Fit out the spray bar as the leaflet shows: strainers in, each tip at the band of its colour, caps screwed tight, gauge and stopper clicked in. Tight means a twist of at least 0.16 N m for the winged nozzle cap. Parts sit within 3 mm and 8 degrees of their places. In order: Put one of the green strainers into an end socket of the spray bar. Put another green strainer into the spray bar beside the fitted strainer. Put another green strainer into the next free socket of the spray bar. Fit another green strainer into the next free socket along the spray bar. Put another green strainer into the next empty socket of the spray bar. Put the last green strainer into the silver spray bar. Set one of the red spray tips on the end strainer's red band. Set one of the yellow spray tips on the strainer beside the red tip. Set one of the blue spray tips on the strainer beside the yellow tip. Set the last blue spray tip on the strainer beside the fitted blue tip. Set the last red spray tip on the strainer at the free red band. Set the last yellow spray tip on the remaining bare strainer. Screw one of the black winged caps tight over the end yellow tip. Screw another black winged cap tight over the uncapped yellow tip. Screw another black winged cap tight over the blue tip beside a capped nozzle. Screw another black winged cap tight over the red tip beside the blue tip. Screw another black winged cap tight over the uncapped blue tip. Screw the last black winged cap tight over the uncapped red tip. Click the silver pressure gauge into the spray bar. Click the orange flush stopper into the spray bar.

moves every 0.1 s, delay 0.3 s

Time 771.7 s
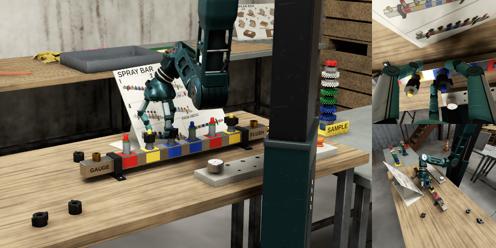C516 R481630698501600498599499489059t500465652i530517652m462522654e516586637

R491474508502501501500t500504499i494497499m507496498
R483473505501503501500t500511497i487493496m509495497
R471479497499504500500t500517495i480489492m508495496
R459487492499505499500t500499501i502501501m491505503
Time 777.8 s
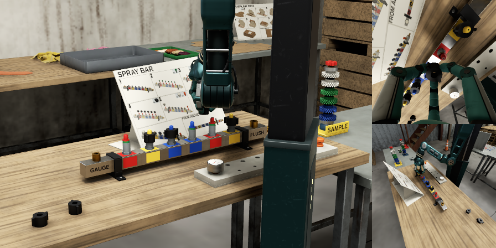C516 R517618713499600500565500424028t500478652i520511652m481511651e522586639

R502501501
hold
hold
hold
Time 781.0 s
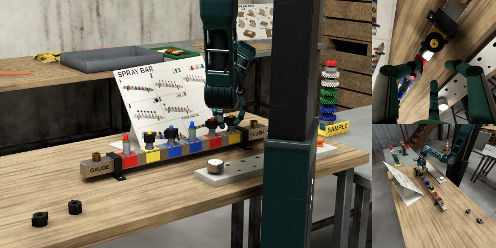C516 R533629711500600500563500422055t500461652i530517652m470517653e525587636

R480500490
R477501500t500501501
R477501509t500499501
R483501515
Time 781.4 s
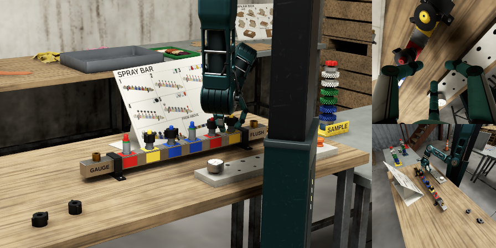C516 R532629702500600500563500422052t500466651i530517652m470517652e522588628

R491500517t500496501
R500500519t500495502
R508500520
R517500518501501500500t500496501
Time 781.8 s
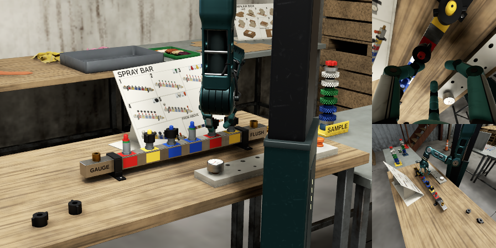C516 R523629704500600500563500422050t500469651i530517652m470517652e522588628

R522500514
R523500507
R521500498t500504499
R517499489t500505499
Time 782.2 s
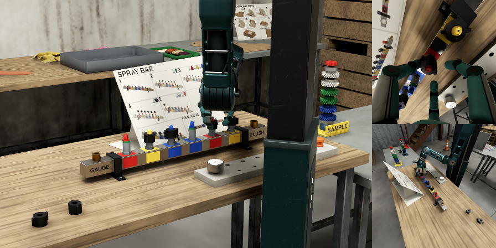C516 R524629712500600500563500423056t500461654i530517652m470517652e523587635

R512500481t500505499
R505500477t500506499
R498501476
R489501481t500505499
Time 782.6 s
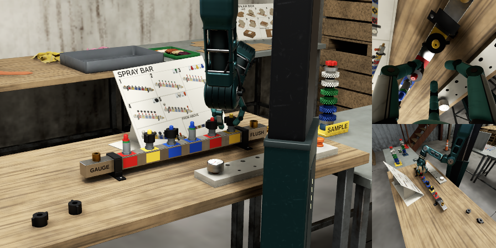C516 R533629712500600500563500422056t500461653i530517652m470517652e525587636

R482500487
R477500496
R476500505t500499500
R481500513t500497500
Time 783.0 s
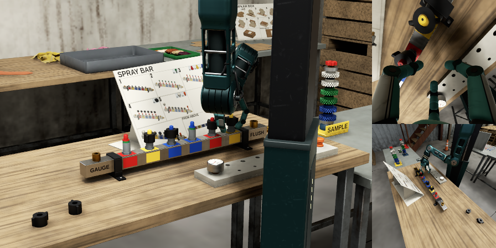C516 R532629703500600501562501422052t500467652i530517652m470517652e522588628

R488501517t500496501
R497501519t500495501
R505500519t500494501
R511499518t500494501
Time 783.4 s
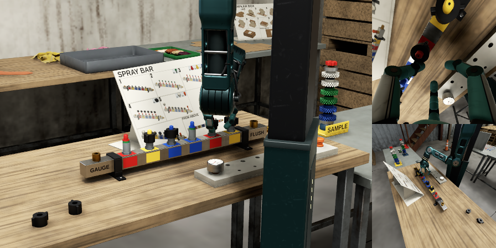C516 R523629704500600500563500422050t500469651i530517652m470517652e521588627

R515500515
R516500509
R513500504t500503500
R507500501t500504500
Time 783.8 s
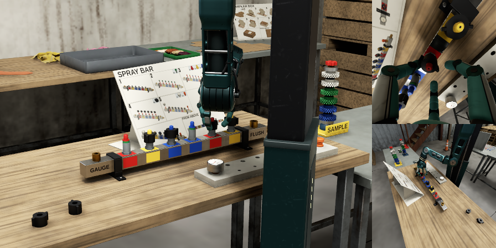C516 R523629711500600500563500422055t500462653i530517652m470517652e523587634

Rt500505500
hold
R501500499t500506499
R502500499t500506499
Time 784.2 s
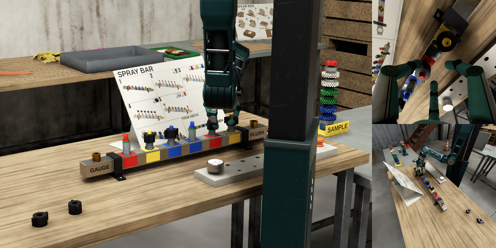C516 R528629713500600500563500422056t500461653i530517652m470517652e524587637

R505500498
R508500498t500506498
R508500497t500506498
R507500496t500507498
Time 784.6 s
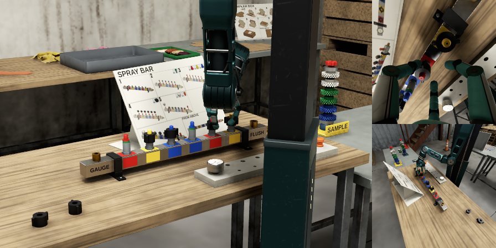C516 R528629714500600500563500422055t500462653i530517652m470517652e524587637

hold
R504500498t500509498
Rt500510498
Rt500511497
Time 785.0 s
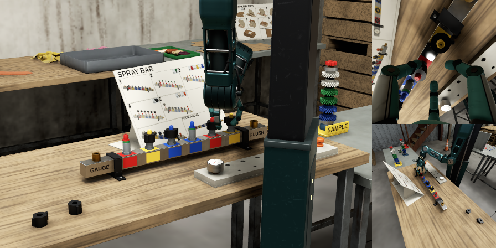C516 R530629713500600500563501422056t500461653i530517652m470517652e524587637

R504500498
R505500496t500512497
R507500494t500513497
R508500492t500514497
R509500491t500516496
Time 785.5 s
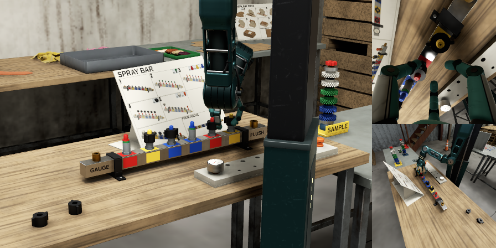C516 R531629713500600501563501422056t500461653i530517652m470517652e525587637

Rt500518496
Rt500521495
Rt500523494
Rt500524494
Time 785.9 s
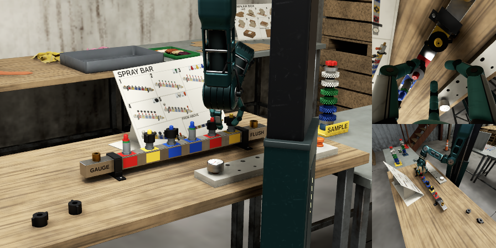C516 R531629712499600501563501423058t500457654i530517652m470517652e525587636

R506500494t500526493
R504497499t500527492
R502494503t500528492
R502489503t500527491
R504483499t500513496i498499500m502499500
R502476494500498500500t500506498i497498499m504498499
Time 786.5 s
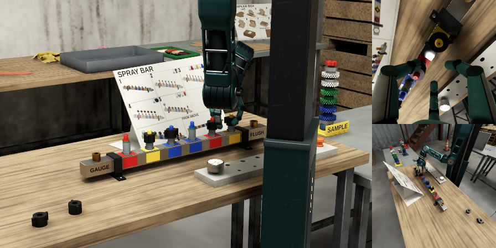C516 R531629713500600500563501423056t500461653i530517652m470517652e525587636

R495471491500494500500t500498501i491495497m510494497
R481472485500491500500t500492503i499499500m501499500
R468478478500489500500i501501501
R460486470499487500500t500495502
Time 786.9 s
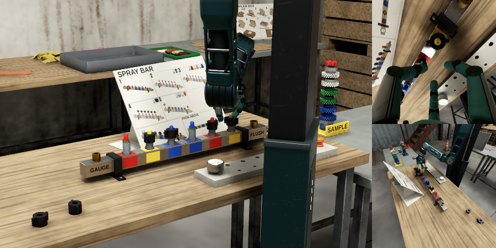C516 R531621712500600500565500424044t500474650i528516652m472516652e525586639

R458492464499486500500i502501501
R458497461500486500500
R459501461500486501500
R459505461499486501500
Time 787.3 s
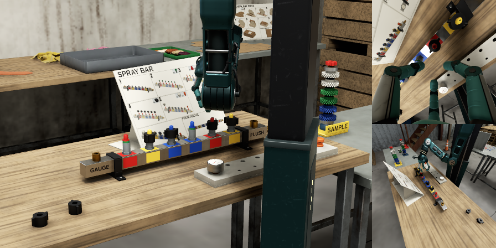C516 R517613702500600500577500436047t500468652i528516652m473516652e523587635

R460507462499486501500
R460509461499486501500
R460510460500486501500
R461511459500486501500
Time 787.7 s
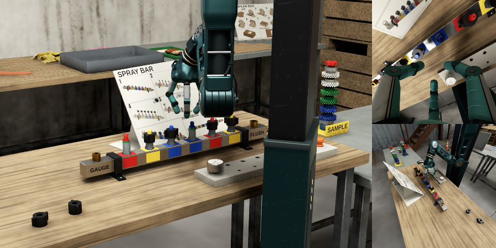C516 R499613685501600500589500454047t500468652i528516652m473516652e520588622

R463511459500487501500
R463513459499487501500
R463514459499486501500
R463515458499486501500
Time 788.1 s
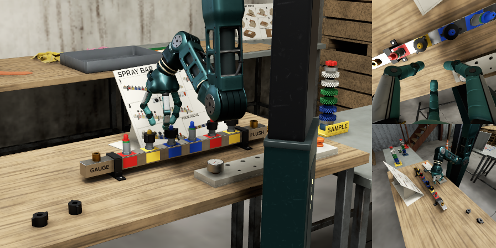C516 R482618669500600501596500473047t500468652i528516652m473516652e526587611

R464515457500486501500
R465516456500486501500
R466516456499487501500
R467516456499487501500
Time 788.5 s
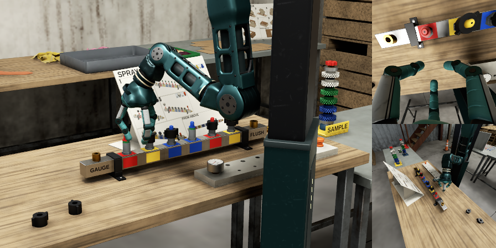C516 R466623651501600500600499493047t500468652i528516652m473516652e533586611

R467517455499487501500
R468517454499487501500
R469517454499487500500
R469517454500487500500
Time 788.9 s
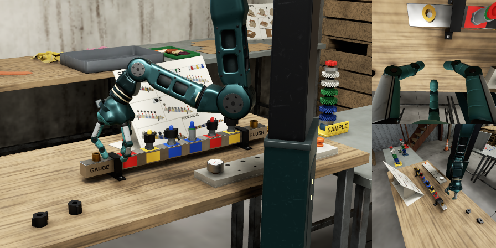C516 R452630632500600501599500514047t500468652i528516652m473516652e533587619

R470517454499487501500
R474516458499488501500
R478513465499490501500
R484509476499493501500
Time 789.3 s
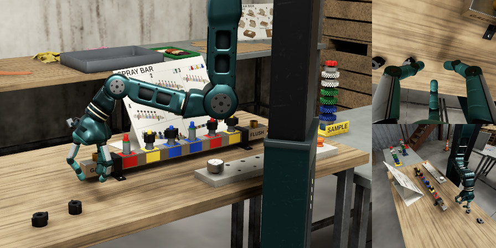C516 R439637613501600501595499533047t500468652i528516652m473516652e522588622

R491505486
R496502494499499500500
R498500497500499500500
hold
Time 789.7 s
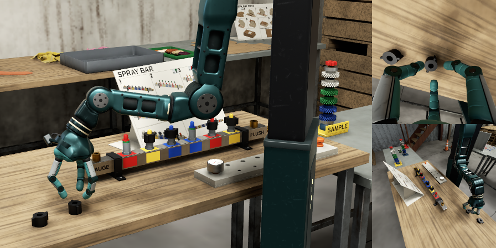C516 R431642600500600500590500545047t500468652i528516652m473516652e512587621

R499500500
hold
hold
hold
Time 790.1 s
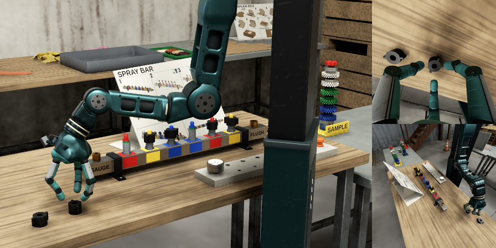C516 R430643598500600500589500546047t500468652i528516652m473516652e510587620

R500508501500497500500
R500515502500495500500t500503500i498499500m502499500
R500517502t500508500i493496500m507496500
R500515500t500511500i490494500m510494500
R500512500t500503499i497498499m503498499
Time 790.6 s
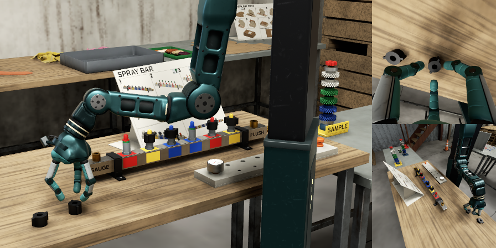C516 R430644599500600500588500547047t500468652i528516652m473516652e510587620

R500508500t500508497i490494496m510494496
R500504500t500512494i484491492m515491492
Rt500515494i482489491m518490491
Ri483490492
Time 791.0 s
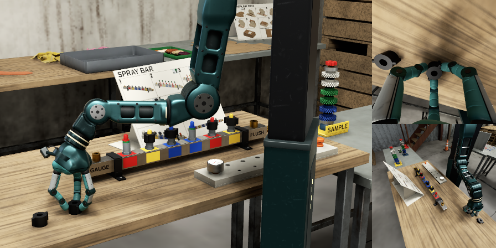C516 R430650599500600500587500549032t500476653i521512652m479512652e510587620

Rm516491492
R500500500
R500495500
R501489502
R505480507500502500500
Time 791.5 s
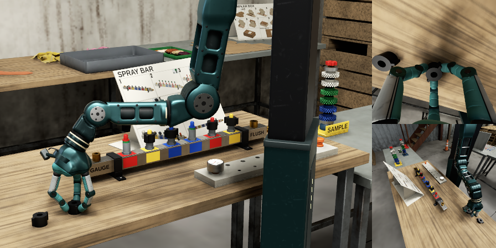C516 R430651599500600500587500549028t500478651i520511651m481511651e510587620

R510473515500504500500
R518470526500505500500
R525472536500506500500
R528477541500507500500
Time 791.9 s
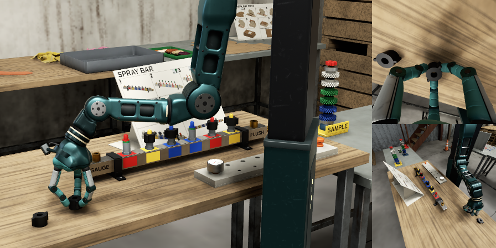C516 R431647600500600500588500548028t500478651i520511651m481511651e511587621

R529481542500508499500
R529483543500508499500
R529484544501508499500
R530486544501508499500
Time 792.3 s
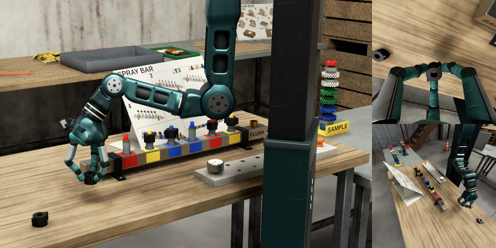C516 R440635614499600500591501540028t500478651i520511651m481511651e522588622

R530487544501508500500
R530487544501508500500
R530488545500508499500
R530489545500508499500
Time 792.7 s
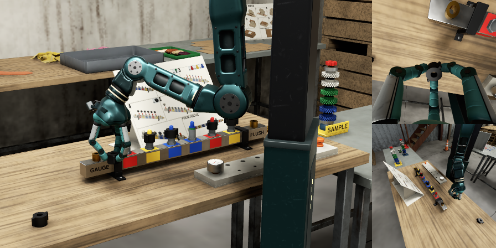C516 R453628632500600500596500529028t500478651i520511651m481511651e531587619

R530490545501508499500
R531491546501507499500
R531491546501507499500
R531492546500506499500i484489491m515490492
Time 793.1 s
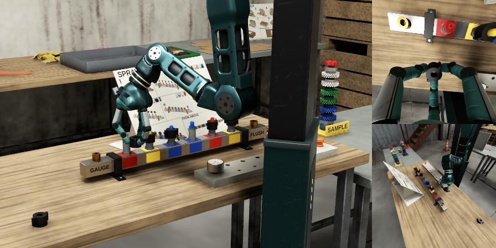C516 R467622650499600499598501518028t500478651i520511651m481511651e531587613

R531493546500505499500i484489491m515490492
R532495546500505499500i484489491m515490492
R532496546501505499500i484489492m515490493
R532498546i484489492m515490493
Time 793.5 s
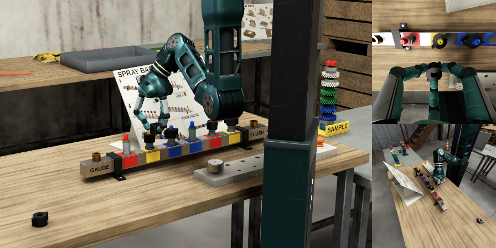C516 R480619669499600500600501507028t500478651i520511651m481511651e523588616

R531500544500502500500i484489491m515490492
R528502539i484489492m515490492
R524504532501501499500i484489492m515490492
R516504521i484489492m515490492
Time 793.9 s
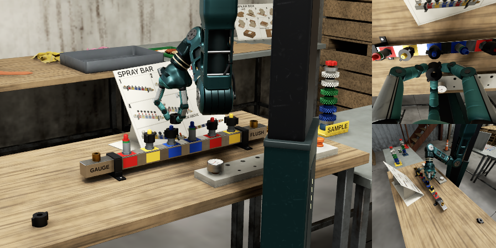C516 R495617689500600500600500501028t500478651i519511651m481511651e519588630

R508503512i484489492m515490492
R503502506i484489491m515489492
R501501502i484489491m515489492
Ri484489491m515489492
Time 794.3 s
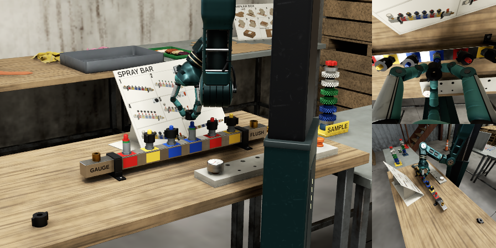C516 R505618702500600500600500500028t500478651i519511651m481511651e521586641

Ri484489491m515489492
Ri484489492m515489492
R500500500i484489492m515489492
Ri484488491m515489492
Ri484488491m515489492
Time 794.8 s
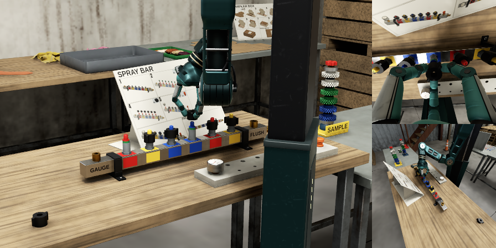C516 R506619704500600500600500500028t500478651i519511651m481511651e521586642

Ri484488491m515489492
Ri484488491m515489492
R500501500i484488491m515489492
R500504499i484488491m515489492
R500509499i484488491m515489492
R500513499i484488491m515489492
R500516500i484488491m515489492
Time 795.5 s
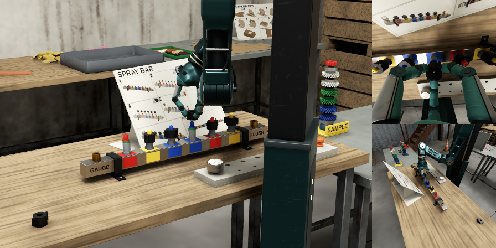C516 R506619704500600501600500500028t500478651i519511651m481511651e521586642

R500516500i484488491m515489492
R500514500i484488491m515489492
R500511500i485488491m515489492
R500508500i485488491m515489492
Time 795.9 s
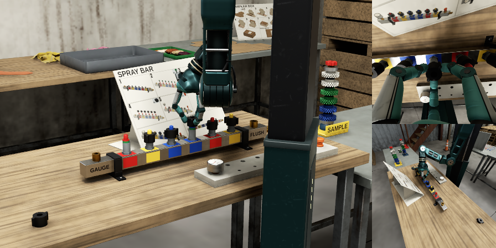C516 R506625704500600500600500500028t500478651i519511651m481511651e521586640

Ri485488491m515489492
Ri485488491m515489492
Ri485488491m515489492
Ri485488491m515489492
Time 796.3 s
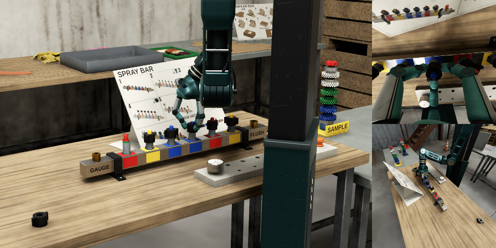C516 R506629704500600500600500500028t500477651i519511651m481511651e521586639

Rt500510496i488491494m511491494
R500500501t500504499i496497498m504497498
R499500502t500499500i501500500m499500500
R498499504t500499500i501501500
R497499505t500498500i501501500m499501500
R496498507t500498500i502501500m499501500
R494498508t500494500i506503500m496502500
R486499505t500491500i510506500m493504499
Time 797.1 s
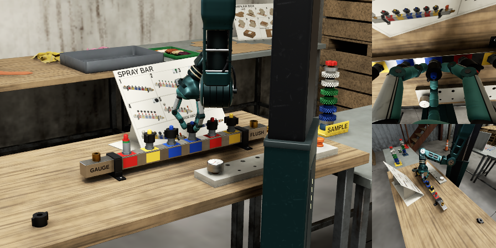C516 R506629704500600500600500500031t500476652i521512652m479512652e521586640

R478499503i509505501m495503499
R477500504t500495501i506503501m498501499
R481500508i502501501
R487500516m502499499
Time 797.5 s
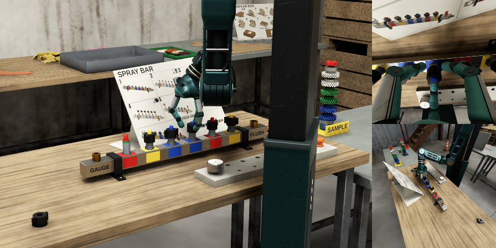C516 R503629706500600500600500499046t500470652i525515652m469518653e520586642

R493500523t500499500m503498499
R502500524m505497499
R512500523m506496499
R521501515m504498500
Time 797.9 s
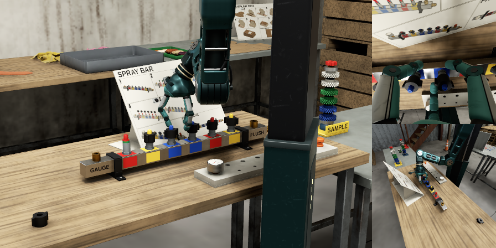C516 R495629710500600500600500500057t500465653i531518653m465520653e518585645

R526501505
R526501494
R522501486m497501501
R513501481
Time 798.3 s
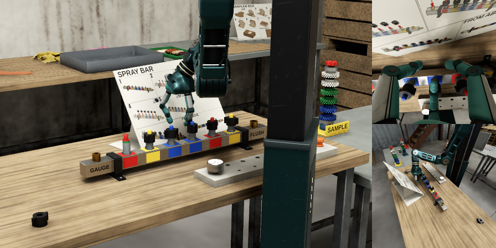C516 R498629718500600500600500499052t500465653i531518653m472516651e519582653

R504501481m495503502
R495501482
R487501482m494503502
R480501485
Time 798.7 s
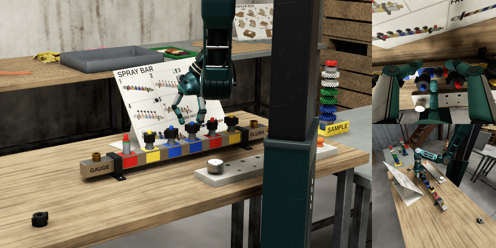C516 R507629714500600501600500499051t500465653i531518653m473515651e522584649

R476500491
R477500499m502499499
R482500506m504498499
R488500516
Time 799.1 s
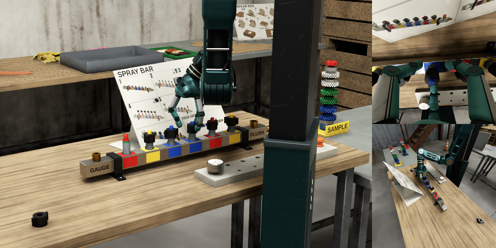C516 R503629707500600500600500500057t500465653i531518653m465520654e520586642

R494500523m505497499
R502500525m506497499
R511500523m507496498
R520501516
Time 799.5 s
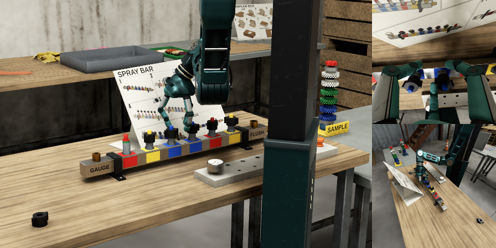C516 R496629709500600500600500500058t500464653i531518653m465520653e518585645

R524501507
R525501495
R522501486m498501501
R513501482m496502501
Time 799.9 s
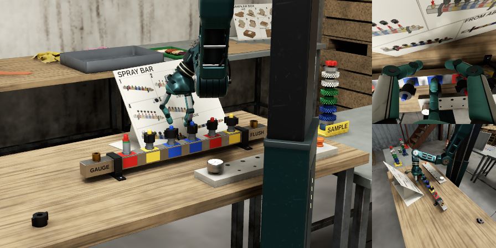C516 R498629718500600500600500499052t500464653i531518653m473516651e519582653

R504501481m495503502
R495501481m494503502
R488501482m494504502
R483500486m496502501
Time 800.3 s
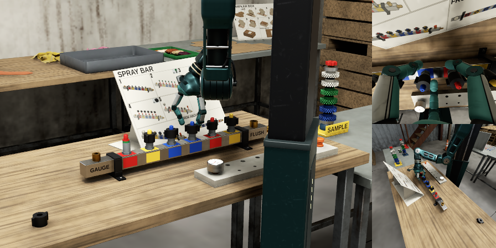C516 R507629714500600501600500499051t500464653i531518653m474515651e522584649

R482500491
R483500495m502499499
R485500497499500501500m504498499
R488500498m505497499
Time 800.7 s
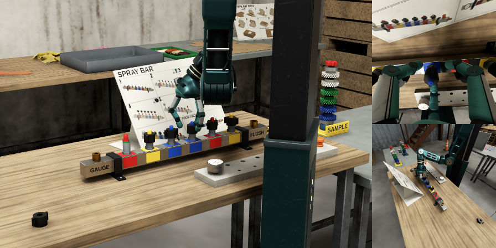C516 R504629708500600501600500500057t500464653i531518653m466520654e521585643

R489500497m508495499
Rm510494498
Rm512493498
R491500496m513492497
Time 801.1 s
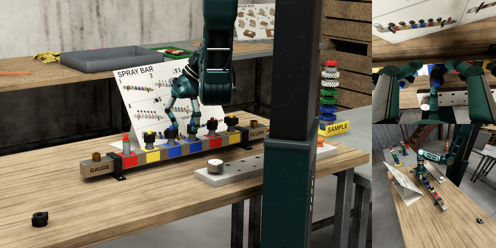C516 R502629707501600501600499501060t500464653i531518653m462522654e520585642

R497497496m514492497
R502493496m515491496
R501489497m514492496
R499485498t500503500i497498500m507496498
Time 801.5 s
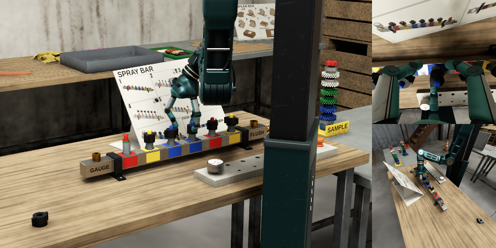C516 R502629707501600501600499502059t500464653i531518653m463522654e520585643

R496478498t500504499i495497499m507496498
R493474494t500507498i491495497m508495497
R486476482499499500500t500508498i490494497m507496498
R478482469499498500500t500499501i502501501m497502502
